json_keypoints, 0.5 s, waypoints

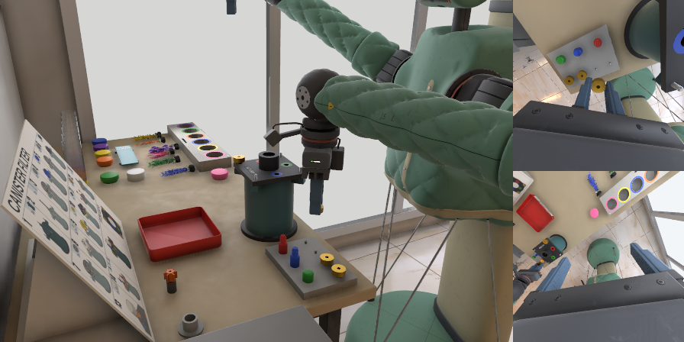R 609 -122 458, 0 0 -100, -9 -100 0, 110. L 485 333 119, 0 0 -100, -33 -95 0, 24. Base. Camera 674 1056 481, -10 -92 -37, -99 11 -1
{"right": {"points": [608.5, -122.5, 578.1, 614.3, -57.4, 458.4, 603.2, -186.9, 457.9]}, "left": {"points": [484.3, 333.1, 238.6, 477.5, 312.4, 118.6, 491.9, 354.2, 118.7]}, "base": [0.0, 0.0, 0.000]}

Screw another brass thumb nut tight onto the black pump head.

{"right": {"points": [608.4, -122.6, 578.5, 614.3, -57.4, 458.7, 603.2, -186.9, 458.3]}, "left": {"points": [489.2, 297.0, 310.0, 499.7, 282.8, 190.1, 478.8, 310.1, 190.0]}}
